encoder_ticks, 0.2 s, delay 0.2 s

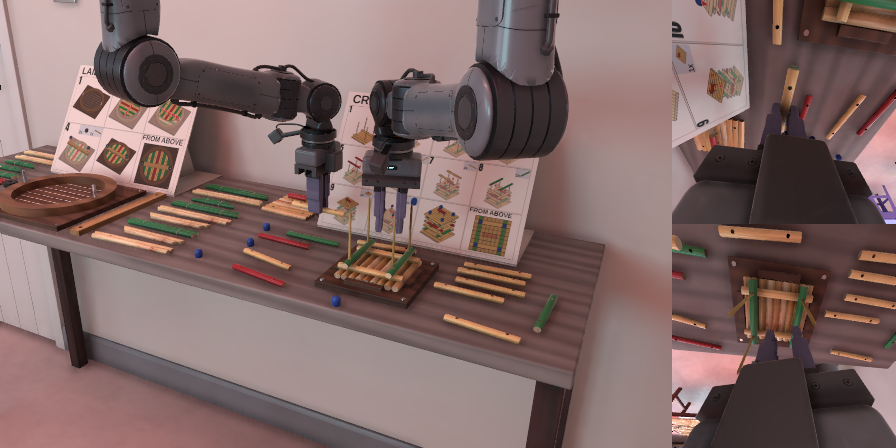R joints -9 7 -39 97 -6 -85 27, 286 -38 107, 0 0 -100, 32 -95 0, 24. L joints -4 5 -15 86 -22 -80 -55, 377 151 78, 0 0 -100, -100 4 0, 12. Torso joints 650. Base. Camera -629 -400 501, 83 42 -38, 46 -89 1
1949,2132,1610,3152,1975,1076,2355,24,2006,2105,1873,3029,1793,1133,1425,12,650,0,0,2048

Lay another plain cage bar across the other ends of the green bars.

1892,2099,1860,3229,1739,1034,1993,24,1900,2108,1806,3234,1808,1022,1498,0,650,0,0,2048
